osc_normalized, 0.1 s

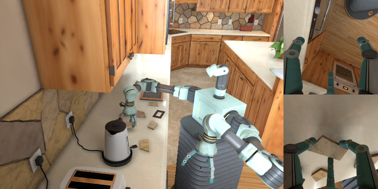R 514 -282 54, 3 -1 -100, -100 7 -4, 65, tips 0 -51 146, 30 16 146, -32 18 146. L 363 321 147, 17 5 -98, -89 -42 -18, 142, tips 0 82 147, 71 -41 147, -71 -41 147. Base. Camera 901 911 891, -33 -83 -44, -93 37 1

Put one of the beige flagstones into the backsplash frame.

[-0.086, -0.105, 0.030, -0.027, -0.060, 0.054, 0.29, 0.000, 0.000, 0.000, 0.000, 0.000, 0.000, 0.000, 0.000, 0.000, 0.000, 0.000, 0.000, 0.000, 0.000, 0.000, -1.00, 0.000, 0.000, 0.000, 0.000, 0.000, 0.000, 0.000, 0.000, 0.000, 0.000, 0.000, 0.000]
